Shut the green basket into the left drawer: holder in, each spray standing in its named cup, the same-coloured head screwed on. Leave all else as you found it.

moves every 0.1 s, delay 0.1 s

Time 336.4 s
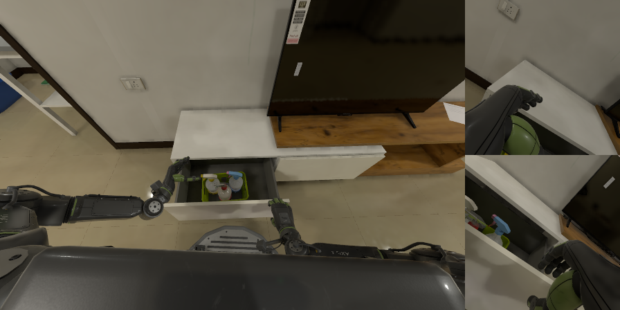C555 R544675297499595532498468595044t515517624i521576625m504576625r487577622l472579609e613604246 L456650337579535551554500416096t515510623i521396625m504395625r488395622l472397603e382584273

hold
hold
hold
hold
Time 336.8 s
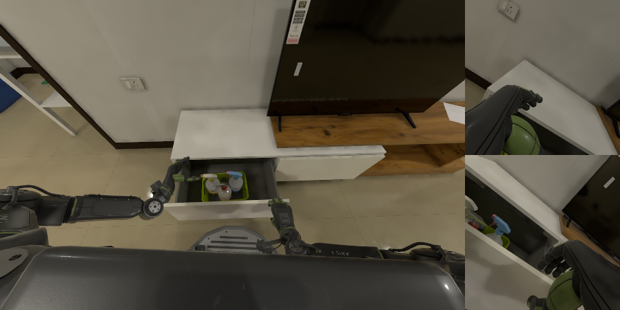C555 R544675297499595532498468595044t515517624i521576625m504576625r487577622l472579609e613604246 L456650337579535551554500416096t515510623i521396625m504395625r488395622l472397603e382584273

hold
hold
hold
hold
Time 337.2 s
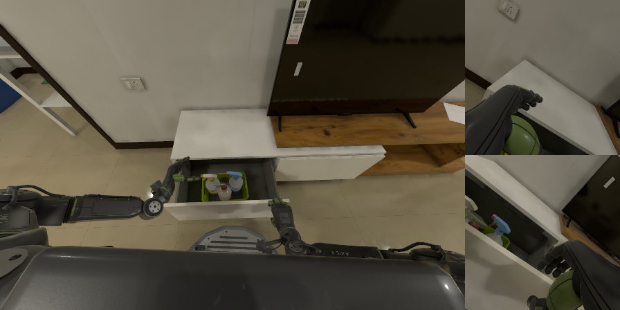C555 R544675297499595532498468595044t515517624i521576625m504576625r487577622l472579609e613604246 L456650337579535551554500416096t515510623i521396625m504395625r488395622l472397603e382584273

hold
hold
hold
hold
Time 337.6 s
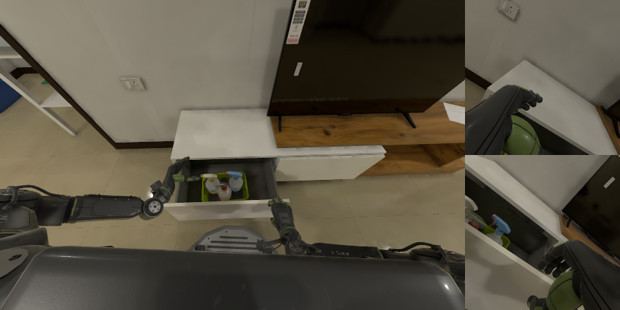C555 R544675297499595532498468595044t515517624i521576625m504576625r487577622l472579609e613604246 L456650337579535551554500416096t515510623i521396625m504395625r488395622l472397603e382584273

hold
hold
hold
hold
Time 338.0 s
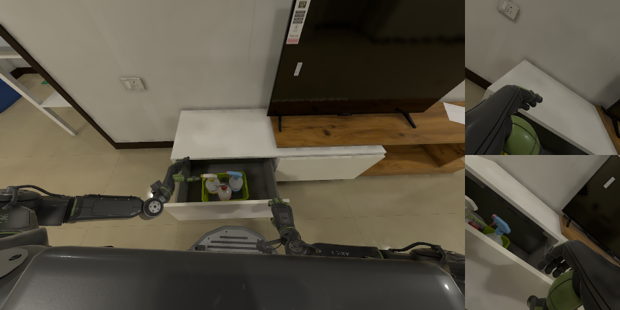C555 R544675297499595532498468595044t515517624i521576625m504576625r487577622l472579609e613604246 L456650337579535551554500416096t515510623i521396625m504395625r488395622l472397603e382584273

hold
hold
hold
hold
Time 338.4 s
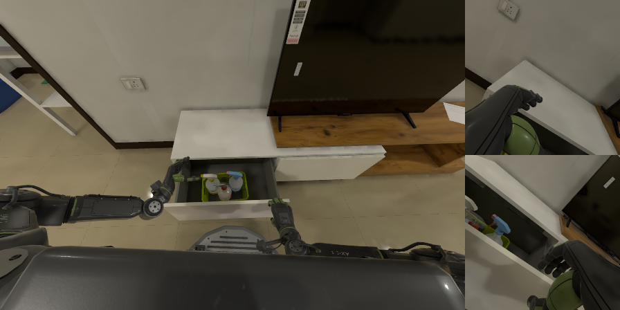C555 R544675297499595532498468595044t515517624i521576625m504576625r487577622l472579609e613604246 L456650337579535551554500416096t515510623i521396625m504395625r488395622l472397603e382584273

hold
hold
hold
hold
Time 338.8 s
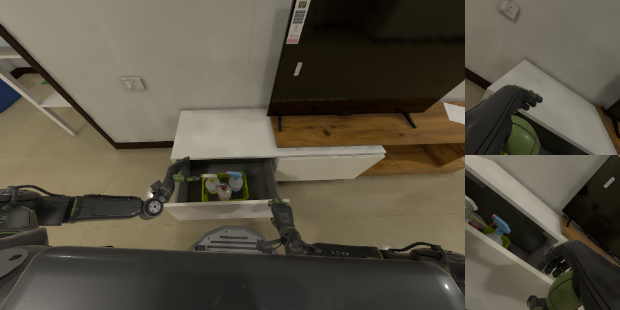C555 R544675297499595532498468595044t515517624i521576625m504576625r487577622l472579609e613604246 L456650337579535551554500416096t515510623i521396625m504395625r488395622l472397603e382584273

hold
hold
hold
hold
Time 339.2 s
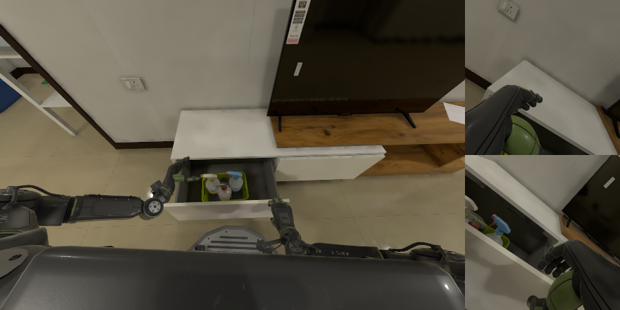C555 R544675297499595532498468595044t515517624i521576625m504576625r487577622l472579609e613604246 L456650337579535551554500416096t515510623i521396625m504395625r488395622l472397603e382584273

hold
hold
hold
hold
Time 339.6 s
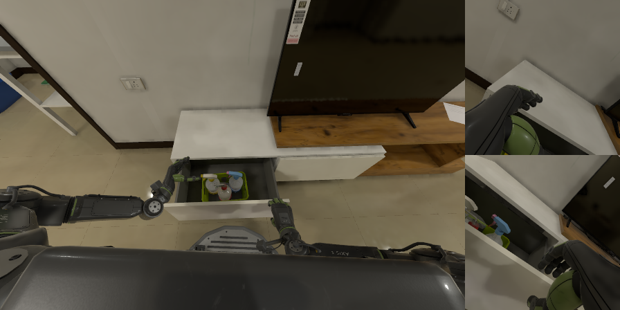C555 R544675297499595532498468595044t515517624i521576625m504576625r487577622l472579609e613604246 L456650337579535551554500416096t515510623i521396625m504395625r488395622l472397603e382584273

hold
hold
hold
hold
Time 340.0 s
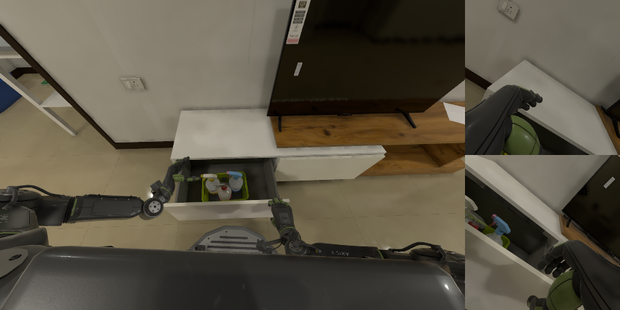C555 R544675297499595532498468595044t515517624i521576625m504576625r487577622l472579609e613604246 L456650337579535551554500416096t515510623i521396625m504395625r488395622l472397603e382584273

hold
hold
hold
hold
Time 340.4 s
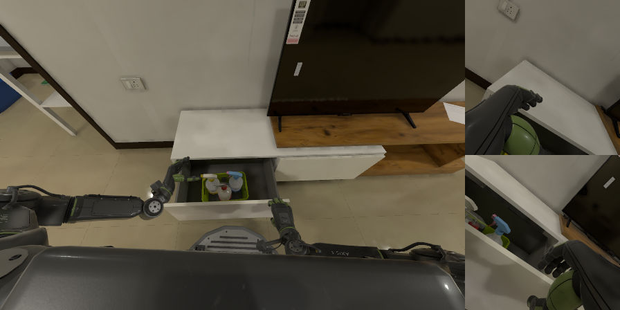C555 R544675297499595532498468595044t515517624i521576625m504576625r487577622l472579609e613604246 L456650337579535551554500416096t515510623i521396625m504395625r488395622l472397603e382584273

hold
R500504501t500505500i500495500m500495500r500495500l500495500e498501504
R500510502
R500519503t500501500i500499500m500501500
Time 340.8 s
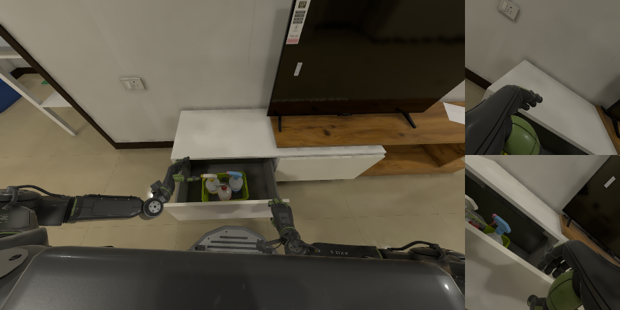C555 R544676298499595532498468595040t515519624i521574625m504574625r487574622l472576609e613604247 L456650337579535551554500416096t515510623i521396625m504395625r488395622l472397603e382584273

R500527503t500506499i500497499m500499500
R500531505t500501500i500499500
R500531506t500506500i500496500
R500526508t501511498i500493499m500496499e487510507
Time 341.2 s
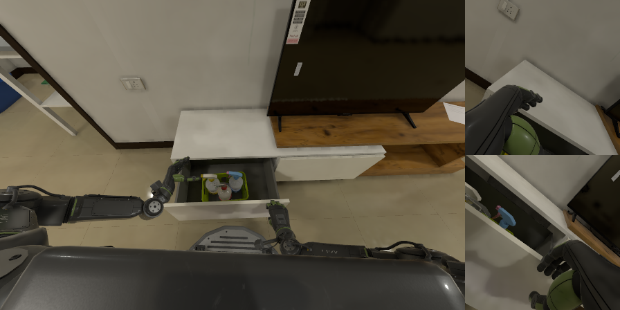C555 R544688300499595532497468595034t515523624i521571625m504572625r487572622l472574609e609608247 L456650337579535551554500416096t515510623i521396625m504395625r488395622l472397603e382584273

R500518510t500499500i500501500m500499500
R500510514m500502501
R500505517m500505502
R500502521500500500500m500505501
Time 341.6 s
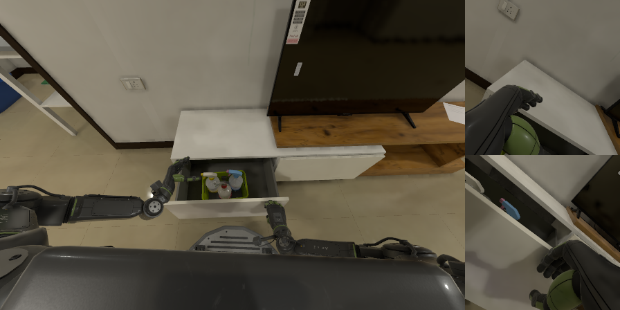C555 R544696305499595532498468595032t515523624i521571625m504569625r487572622l472574609e604612250 L456650337579535551554500416096t515510623i521396625m504395625r488395622l472397603e382584273

R500500524501500500500m500505501
R500500529502500500500
R499500532503500500500
R499500534503500500500m499504500e491501517
